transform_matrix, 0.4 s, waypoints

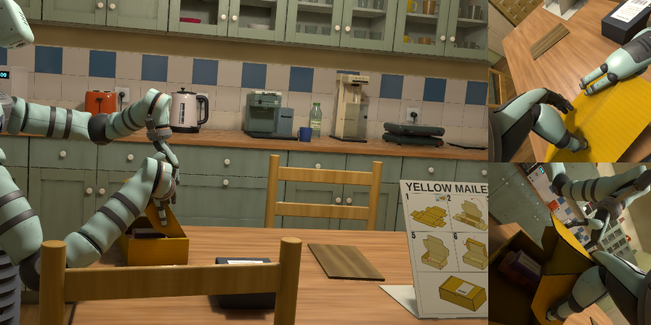R 535 -101 126, 26 39 -88, 31 83 46, 72, tips 12 -4 104, 18 81 106, 3 81 105. L 520 -9 177, -46 -6 -89, -89 8 45, 51, tips 10 -7 105, 18 -69 106, 3 -73 105. Base. Camera 245 -1484 460, 33 94 -14, 95 -32 8
right matrix: -0.913 0.311 0.265 0.535 0.397 0.829 0.393 -0.101 -0.097 0.464 -0.880 0.126; gripper: 0.072; thumb: 0.012 -0.004 0.104; index: 0.018 0.081 0.106; middle: 0.003 0.081 0.105
left matrix: -0.049 -0.887 -0.460 0.520 -0.995 0.084 -0.055 -0.009 0.088 0.455 -0.886 0.177; gripper: 0.051; thumb: 0.010 -0.007 0.105; index: 0.018 -0.069 0.106; middle: 0.003 -0.073 0.105
base: 0.000 0.000 0.000

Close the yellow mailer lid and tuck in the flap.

right matrix: -0.916 0.324 0.237 0.552 0.391 0.853 0.346 -0.102 -0.090 0.410 -0.908 0.124; gripper: 0.073; thumb: 0.014 -0.002 0.105; index: 0.017 0.084 0.106; middle: 0.003 0.084 0.105
left matrix: -0.013 -0.917 -0.399 0.516 -0.995 0.051 -0.086 -0.016 0.099 0.396 -0.913 0.168; gripper: 0.060; thumb: 0.014 -0.001 0.105; index: 0.018 -0.075 0.105; middle: 0.003 -0.075 0.105
